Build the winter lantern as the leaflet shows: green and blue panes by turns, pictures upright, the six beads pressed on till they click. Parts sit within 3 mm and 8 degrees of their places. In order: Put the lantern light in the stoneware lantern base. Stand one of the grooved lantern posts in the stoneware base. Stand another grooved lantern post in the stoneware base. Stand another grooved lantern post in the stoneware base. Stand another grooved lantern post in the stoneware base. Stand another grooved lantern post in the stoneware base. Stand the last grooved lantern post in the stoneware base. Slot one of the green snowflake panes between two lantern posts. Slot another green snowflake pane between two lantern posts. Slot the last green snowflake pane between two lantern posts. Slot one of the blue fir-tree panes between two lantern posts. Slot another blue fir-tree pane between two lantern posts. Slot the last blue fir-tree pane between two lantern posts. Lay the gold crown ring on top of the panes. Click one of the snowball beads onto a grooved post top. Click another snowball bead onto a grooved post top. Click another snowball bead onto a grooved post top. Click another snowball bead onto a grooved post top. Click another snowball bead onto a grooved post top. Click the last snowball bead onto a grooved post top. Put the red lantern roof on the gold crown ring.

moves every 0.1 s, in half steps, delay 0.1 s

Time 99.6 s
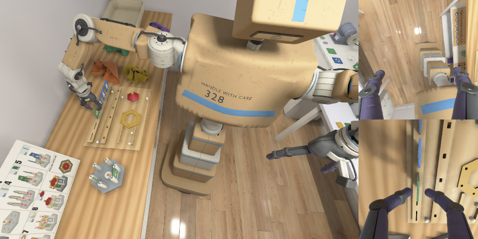C560 R394715385501600500600499493024t500480646i500520646e425600400 L590607280500600500403500523126t500575646i500426647e643540297

hold
hold
hold
hold
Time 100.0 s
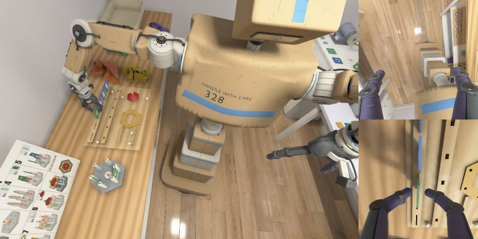C560 R394718386500600500600500493024t500480646i500520646e424601397 L590607280500600500403500523126t500575646i500426647e643540298

hold
R501496499
hold
hold
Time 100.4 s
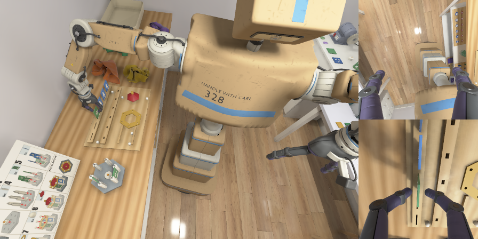C560 R394718385500600500600500493024t500480646i500520646e424601397 L590607280500600500403500523126t500575646i500426647e643540297

hold
Rt500504500i500495500
hold
Rt500504500i500495500
Rt500504500i500495500
Rt500504500i500495500
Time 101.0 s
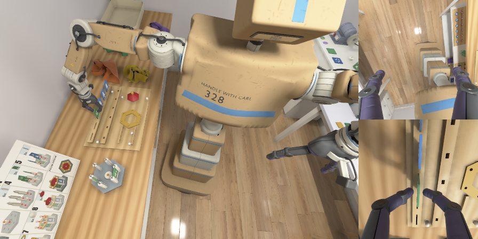C560 R394718385500600500600500493015t500484646i500515647e424601397 L590607280500600500403500523126t500575646i500426647e643540297

Rt500504500i500495500
Rt500504500i500495500
Rt500504500i500495500
Rt500504500i500495500
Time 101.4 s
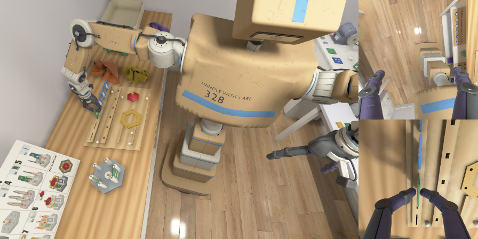C560 R394718385500600500600500493005t500488646i500510647e424601397 L590607280500600500403500523126t500575646i500426647e643540297

Rt500504500i500495500
Rt500505498i500491496
Rt500511494i500482490
Rt500516491i500475485
hold
R503486500t500516492
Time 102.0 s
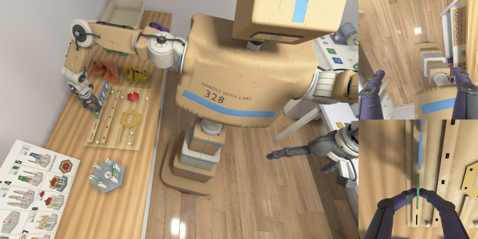C560 R394718385500600500600500493000t500492645i500506646e424601397 L590607280500600500403500523126t500575646i500426647e643540297

R503464500
R506442494500502500500
R510426485500506500500
R516424462500516500500
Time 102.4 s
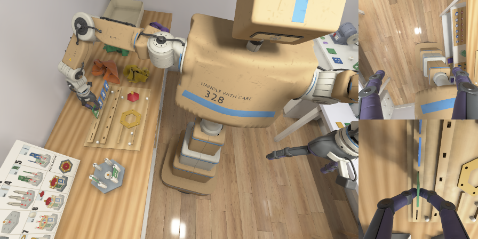C560 R394712384500600500600500493000t500492645i500506646e426598402 L590607280500600500403500523126t500575646i500426647e643540298

R528434431500528500500
R535448407501536499500
R539462391501542499500
R542472386500544497500
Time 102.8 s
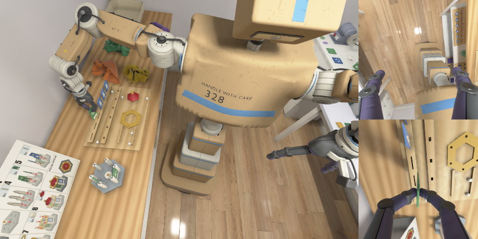C560 R400697368499600500596501470000t500492645i500506646e426596402 L590607280500600500403500523126t500575646i500426647e642540297

R541474387499544499500
R541474390500542500500
R541476390500542500500
R541476390499544499500
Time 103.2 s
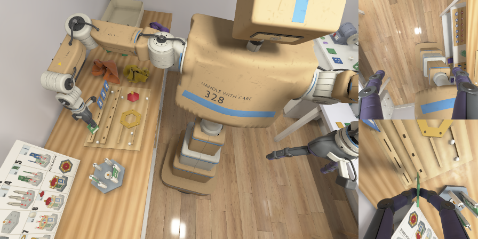C560 R408692343499600500581501441000t500492645i500506646e422599386 L590607280500600500403500523126t500575646i500426647e643540298

R541476387499544499500
R539480394500542500500e500502400
R538482401500540500500e507496401
R532490421500532500500
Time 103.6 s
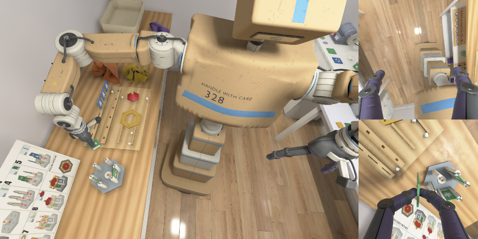C560 R416688318500600500557500418000t500492645i500506646e421599364 L590607280500600500403500523126t500575646i500426647e643539298

R522504448500522500500
R513508473499512501500
R506504492
hold
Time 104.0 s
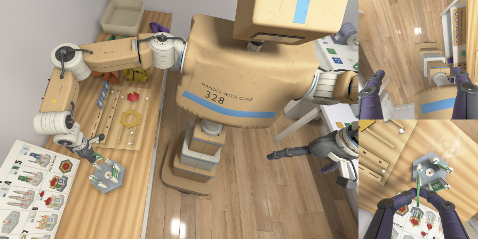C560 R420689307500600501545501410000t500492645i500506646e423600356 L590607280500600500403500523126t500575646i500426647e643539298

hold
hold
hold
hold
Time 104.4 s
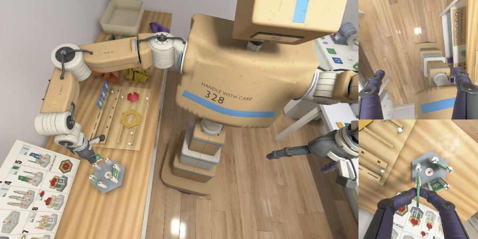C560 R420689307500600500545500411000t500492645i500506646e423600356 L590607280500600500403500523126t500575646i500426647e643539298

R503496503
hold
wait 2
R503498503497502497500
R503502503496502496500
